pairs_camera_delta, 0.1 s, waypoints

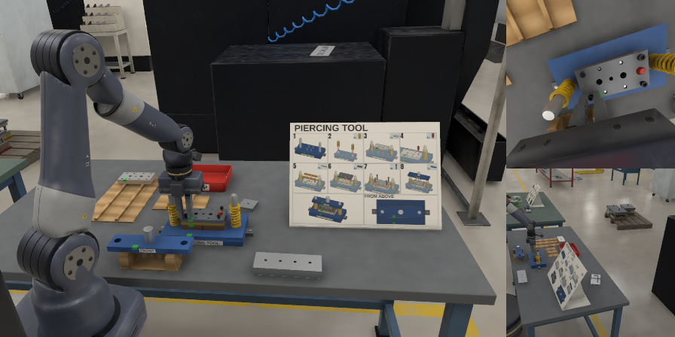R -186 123 1083, 4 90 43, 99 2 -12, 14. Base. Camera 650, -4 -90 -43

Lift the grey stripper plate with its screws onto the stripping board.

position x=-8 y=-4 z=+9 rotation rx=+0.2 ry=+0.4 rz=-0.2 | base forward=+0 left=+0 turn_left=+0.0
